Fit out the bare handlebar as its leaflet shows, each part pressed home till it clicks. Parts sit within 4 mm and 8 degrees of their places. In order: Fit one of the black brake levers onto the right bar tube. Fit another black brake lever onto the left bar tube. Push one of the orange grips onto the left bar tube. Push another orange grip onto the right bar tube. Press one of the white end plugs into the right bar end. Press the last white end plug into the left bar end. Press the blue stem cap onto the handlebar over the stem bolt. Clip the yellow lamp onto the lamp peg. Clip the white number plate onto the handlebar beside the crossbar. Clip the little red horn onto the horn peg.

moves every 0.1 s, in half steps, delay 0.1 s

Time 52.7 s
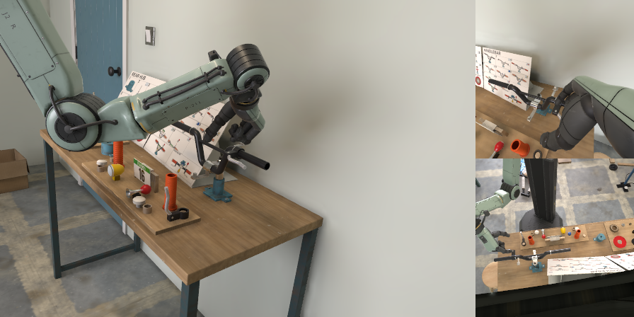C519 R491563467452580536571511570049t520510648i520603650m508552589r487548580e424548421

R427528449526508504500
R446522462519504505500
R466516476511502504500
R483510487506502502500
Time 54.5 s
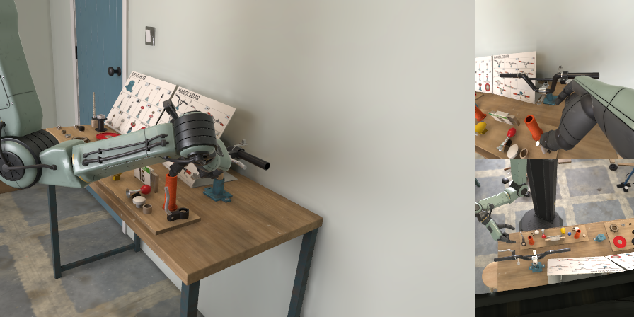C519 R475581457453571553575500566049t520510648i520603650m508552589r487548580e400569416

R500540500e500542500
R500544500e500542500
R500542500e500542500
R500538500e500540500
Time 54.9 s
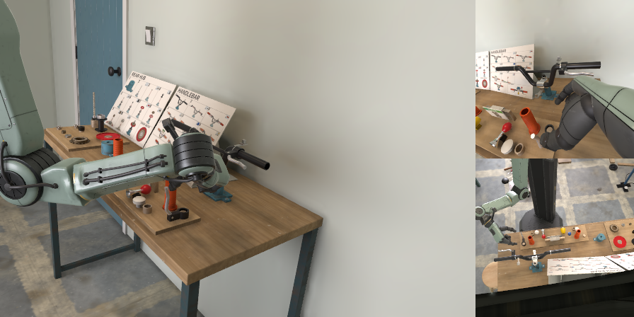C519 R476592457453571553575499566049t520510648i520603650m508552589r487548580e400578416

R500538500e500538500
R500538500e500538500
R500538500e500540500
R500538500e502540501
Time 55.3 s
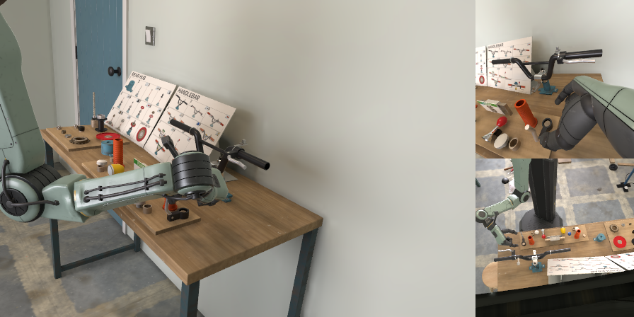C519 R476601457453571553575500566049t520510648i520603650m508552589r487548580e400587416

R500534500e503540499
R500524500e504536500
R500512500e503520499
hold
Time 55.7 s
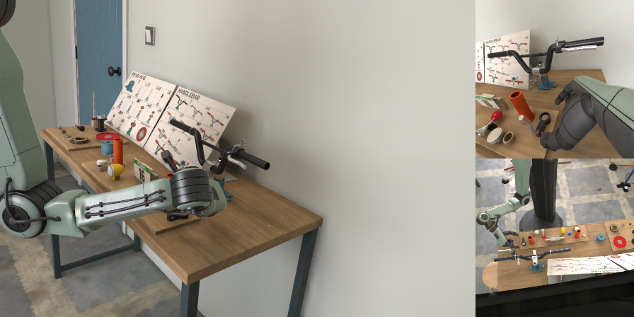C519 R476608457454571553575499566049t520510648i520603650m508552589r487548580e401596416

hold
hold
hold
R490514509
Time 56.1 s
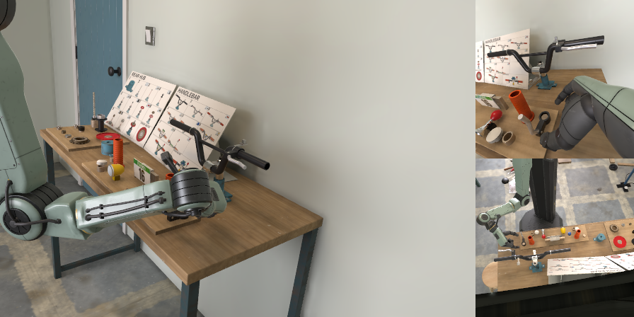C519 R476608457454571553575499566049t520510648i520603650m508552589r487548580e401596416

R480526518501502503500
R478530524
R480530524
R484526520
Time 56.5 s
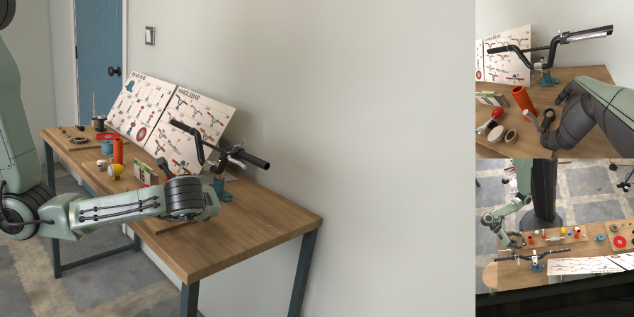C519 R472613460453570554575500566049t520510648i520603650m508552589r487548580e396597417

R489516511
R493510506
R496506505
hold
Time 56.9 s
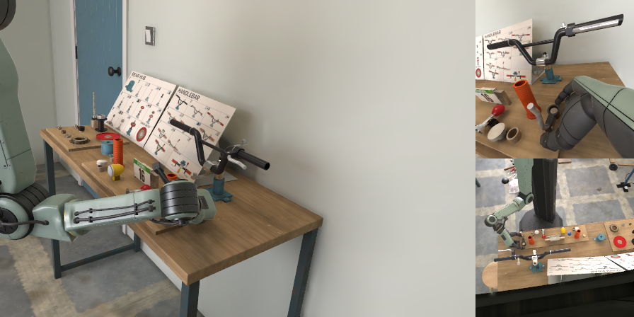C519 R470617464453570554575500566049t520510648i520603650m508552589r487548580e392598417

hold
Rt500504500i500497500
Rt500507500i500493500
hold
R500500500t499506500i500494500
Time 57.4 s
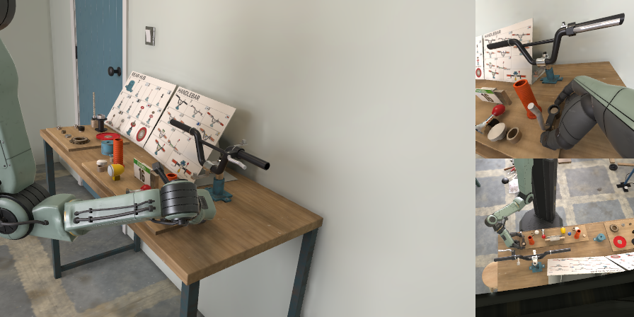C519 R469617464453570554575500566043t520513648i520599650m508552589r487548580e392598418

Rt499505500i500495500
Ri500495500
Rt499500500i500499500
Rt500512499i501488499m500500498r500500498
Rt501525496i503476496m500500496r500500496
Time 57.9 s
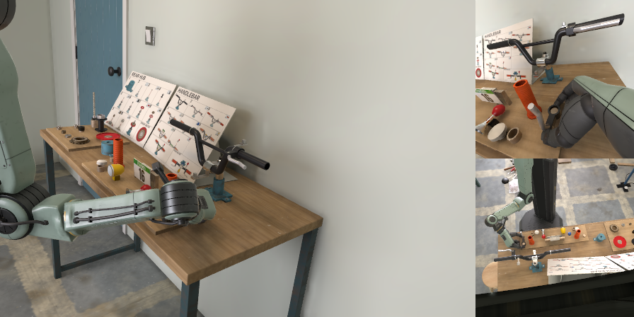C519 R469617464453570554575500566038t520516648i520595650m508552589r487548580e392598418

Rt502534493i504468493
R500498500m500500496r500500496
R500484500t502535492i504468492m500500496r500500497
R500468500m500500496r500500497
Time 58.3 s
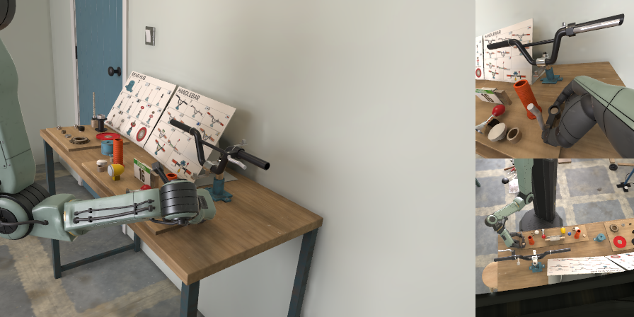C519 R469617464453570554575500566035t520518648i520592650m508552585r487548575e392598418

R500460500m500500496r500501497
R500462500
R500470500i504467492m500500496r500501497
R500478500
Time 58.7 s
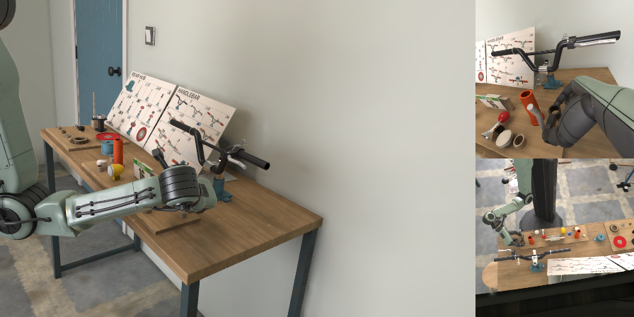C519 R469609464453570554575500566035t519518648i520592650m508552580r487549571e394598417

R500486500500500500500m500501497r500501497
R500494500
hold
Rm500501499r500501499
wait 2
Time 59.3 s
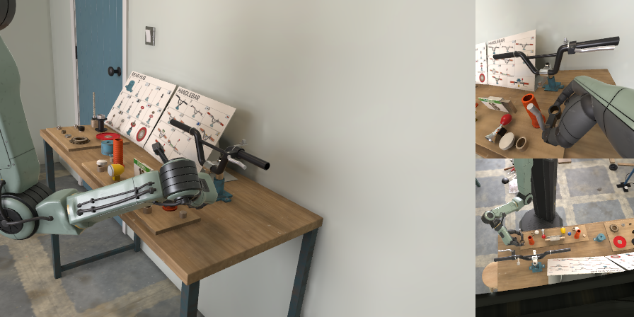C519 R469606464453570554575500566036t519518648i519592650m508554576r487551567e395598417

R502456524487500482500
R502414550474500467500
R496404567469498463500
R489414575473498464500
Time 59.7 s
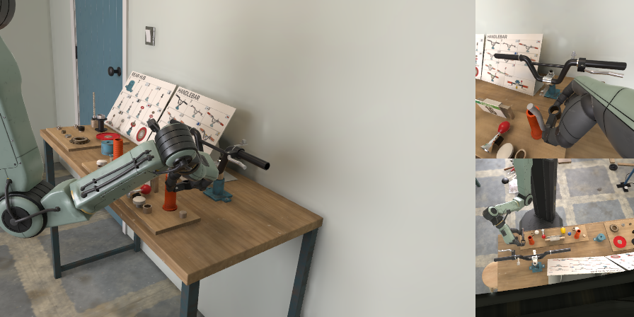C519 R470595470466583544575496566036t520518648i519592650m508554575r487551567e397597419

R483428577479498466500
R478442575483498472500
R474452574484498475500
R472460573488498476500
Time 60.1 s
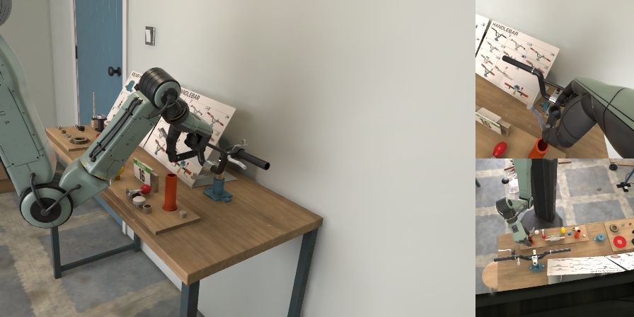C519 R467580487487595527572490568036t520518648i519592650m508554575r487551567e403596427

R470464574490496477500
R465468575489496479500
R461472573489498479500
R460476572491498479500
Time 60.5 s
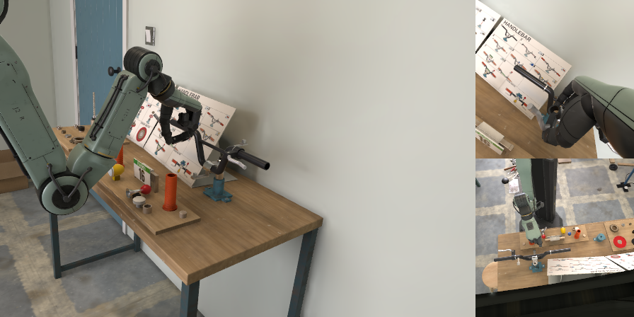C519 R461573503504598518569485571036t520518648i519592650m508554575r487551567e404594438

R457478569490498481500
R455482568487498482500
R455488568486498482500
R452492570484498481500
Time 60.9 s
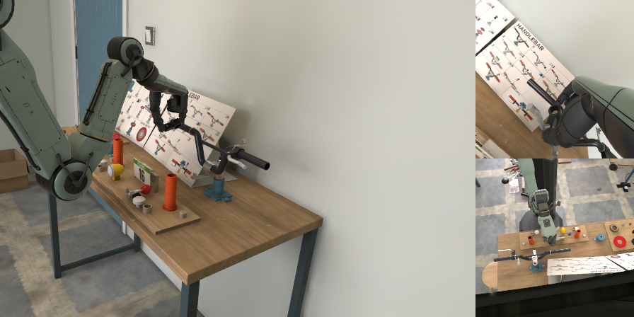C519 R453569516517598510566482573036t520518648i519592650m508554575r487551567e401591450

R450492569484500481500
R449498573478502479500
R450504575474504479500
R456508575471506480500
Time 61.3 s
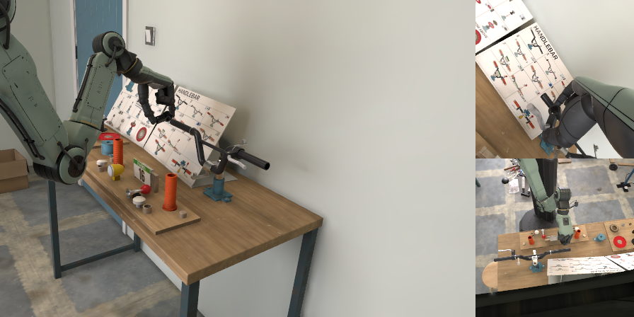C519 R442568533533594492563484576036t520518648i519592650m508554575r487551567e393588462

R469512570468508482500
R478516564468510483500
R489520556471512487500
R503524548471512491500
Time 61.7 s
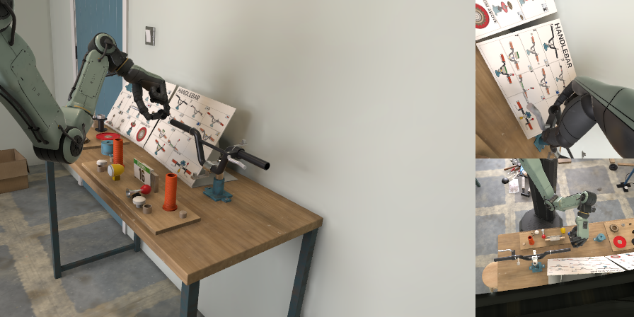C519 R436570547544584467568494573036t520518648i519592650m508554575r487551567e386581477

R509526544472514494500
R514524531479512494500
R522516509487508495500
R523508491492504499500
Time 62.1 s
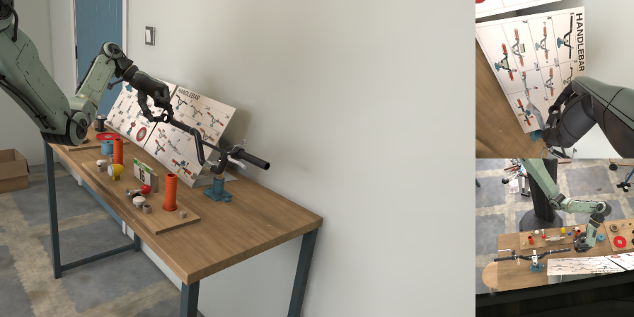C519 R438575555544573447575504566036t520518648i519592650m508554575r487551567e385572488

R516504487
R510502491
R503500497
hold
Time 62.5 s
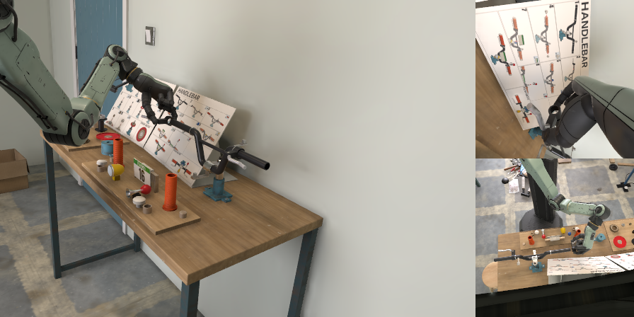C519 R441576552543572445575505565036t520518648i519592650m508554575r487551567e386572488

hold
hold
R501498498
R504498495502500501500
R505498491504500501500
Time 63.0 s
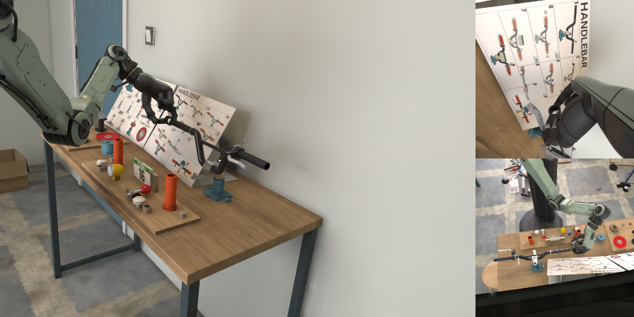C519 R441576552543572445575505566036t520518648i519592650m508554575r487551567e386572487

R505498491
R507498492
R507500492
R505502491
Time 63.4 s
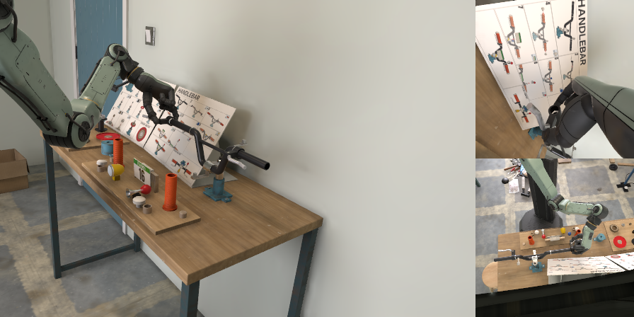C519 R443576551543573446575504566036t520518648i519592650m508554575r487551567e387573486

R505500491
R507498492
R507500494
R507500494
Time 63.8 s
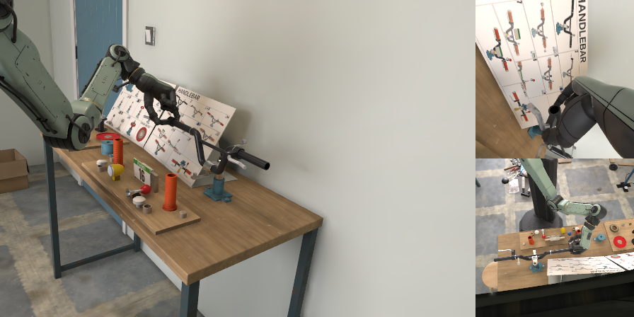C519 R444576549543573446575504566036t520518648i519592650m508554575r487551567e388574485

R507500494
R505500493
hold
hold
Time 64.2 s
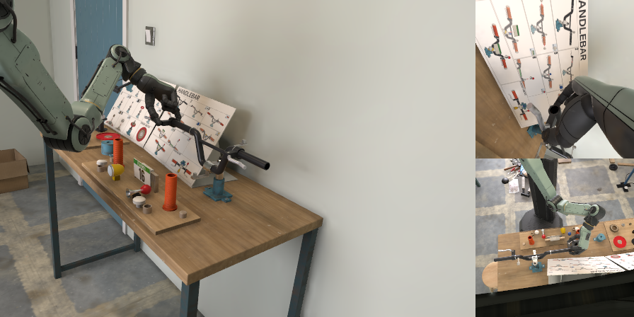C519 R445576548543573446575504566036t520518648i519592650m508554575r487551567e388575484

hold
R501498498
R504498495
R507500492
R508500490
